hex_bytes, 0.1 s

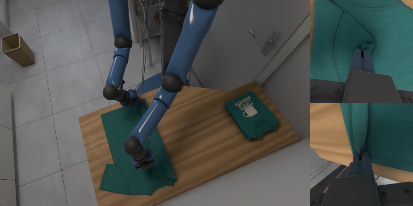R -125 958 473, 54 82 18, -76 57 -31, 4. L -69 957 113, 22 95 -23, -92 12 -37, 4. Base. Camera 987, -4 90 43, 100 4 0

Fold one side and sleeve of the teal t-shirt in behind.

8048127F3800800800FD7800834802800800800FFF800800800
